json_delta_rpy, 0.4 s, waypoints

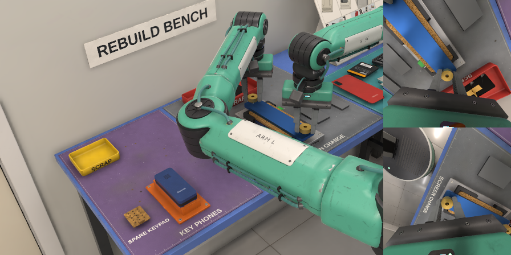R 487 15 57, 0 0 -100, 79 62 0, 27. L 683 15 59, 0 -1 -100, 74 68 -1, 27. Base. Camera -119 690 719, 70 -41 -58, -56 -82 -11

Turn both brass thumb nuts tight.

{"right": {"position": {"x": -0.6, "y": -0.8, "z": 0.3}, "rotation": {"roll": 0.1, "pitch": 0.1, "yaw": -52.2}, "grip": 0.00}, "left": {"position": {"x": 0.2, "y": 0.0, "z": 0.1}, "rotation": {"roll": 0.1, "pitch": -0.4, "yaw": -51.2}, "grip": 0.00}, "base": {"forward": -0.4, "left": 0.7, "turn_left": 0.0}}
